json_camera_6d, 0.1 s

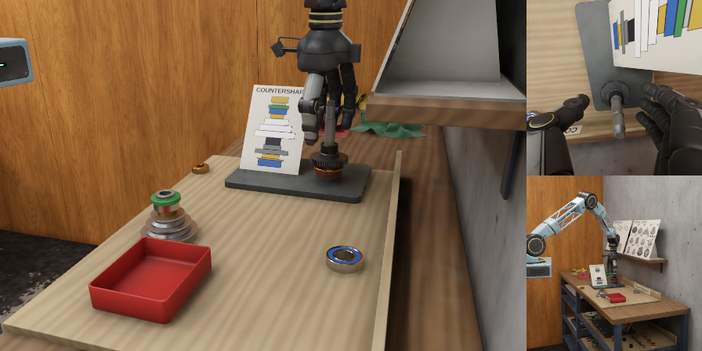R 113 -98 878, 2 92 40, 46 -36 81, 85, tips 0 -55 176, 30 53 178, 0 54 178, -30 53 178. Camera 373, -2 -93 -37
{"arm": {"position": [0.113, -0.098, 0.878], "rotation": [-0.887, -0.165, 0.431, 0.461, -0.364, 0.810], "gripper": 0.085, "thumb": [0.000, -0.055, 0.176], "index": [0.030, 0.053, 0.178], "middle": [0.000, 0.054, 0.178], "ring": [-0.030, 0.053, 0.178]}}

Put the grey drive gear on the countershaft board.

{"arm": {"position": [0.125, -0.059, 0.891], "rotation": [-0.893, -0.151, 0.423, 0.448, -0.372, 0.813], "gripper": 0.086, "thumb": [0.000, -0.055, 0.176], "index": [0.030, 0.053, 0.178], "middle": [0.000, 0.054, 0.178], "ring": [-0.030, 0.053, 0.178]}}
